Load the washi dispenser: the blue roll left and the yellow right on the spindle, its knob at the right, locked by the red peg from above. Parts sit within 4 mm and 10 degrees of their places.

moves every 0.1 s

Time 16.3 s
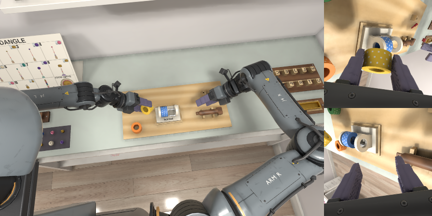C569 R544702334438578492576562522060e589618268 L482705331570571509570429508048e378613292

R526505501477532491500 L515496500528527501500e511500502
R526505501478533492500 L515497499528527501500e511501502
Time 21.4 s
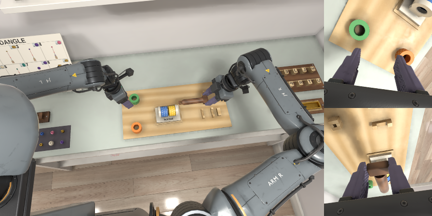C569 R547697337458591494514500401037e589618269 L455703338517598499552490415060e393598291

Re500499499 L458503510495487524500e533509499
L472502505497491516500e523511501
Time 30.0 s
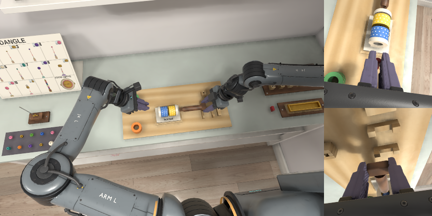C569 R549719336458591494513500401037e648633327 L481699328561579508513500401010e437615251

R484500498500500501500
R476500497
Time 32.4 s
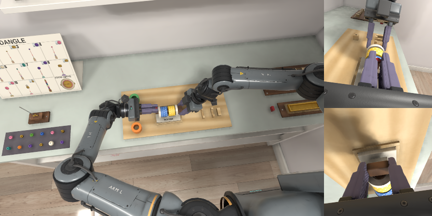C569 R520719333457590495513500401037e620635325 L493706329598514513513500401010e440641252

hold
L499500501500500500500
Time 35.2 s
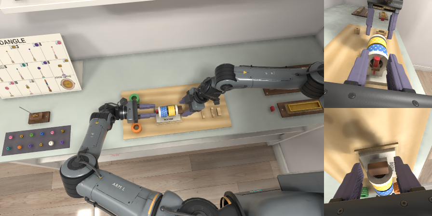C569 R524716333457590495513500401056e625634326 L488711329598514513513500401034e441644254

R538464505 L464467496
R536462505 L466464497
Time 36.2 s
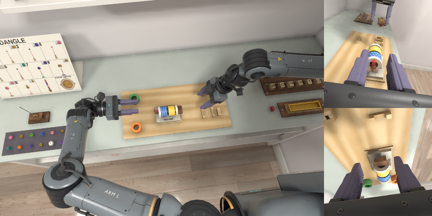C569 R541699335457590495513500401056e643624328 L472694327598514513513500401034e438634249

hold
hold
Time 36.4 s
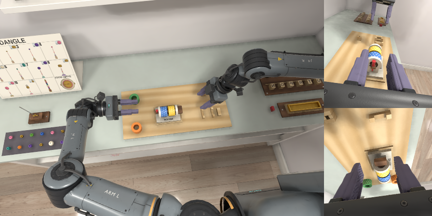C569 R541699335457590495513500401056e643624328 L472694327598514513513500401034e438634249

hold
hold
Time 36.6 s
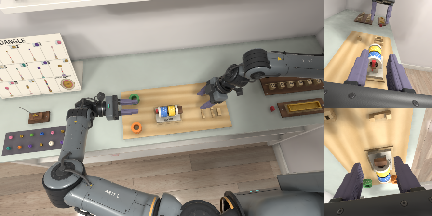C569 R541699335457590495513500401056e643624328 L472695327598514513513500401034e438634249

done
